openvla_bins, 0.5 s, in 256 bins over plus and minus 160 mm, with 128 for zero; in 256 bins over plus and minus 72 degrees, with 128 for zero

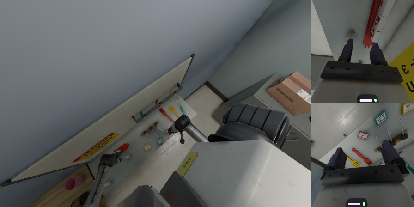R 159 213 804, -10 54 83, -96 17 -22, 94. L -298 422 813, 0 36 93, -63 -73 28, 47. Base. Camera 1036, 0 -36 -93

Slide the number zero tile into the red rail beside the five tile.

128 128 128 128 128 128 255 139 136 112 128 128 128 127 128 128 128
